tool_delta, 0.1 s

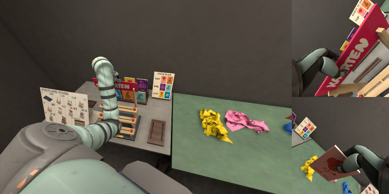R 504 167 165, 3 99 16, 23 -17 96, 3, tips 13 31 105, 21 46 106, 6 47 106. L -200 381 506, -22 97 8, -18 4 -98, 17, tips 13 -24 105, 20 -54 106, 5 -54 106. Base. Head 28 44. Camera 746, 0 70 71, 100 0 0

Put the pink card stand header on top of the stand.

R500500500500500500497t500504499i499498499m500498499 L500500500500500500503t500501500i500497500m500498500 B500500500 E500500
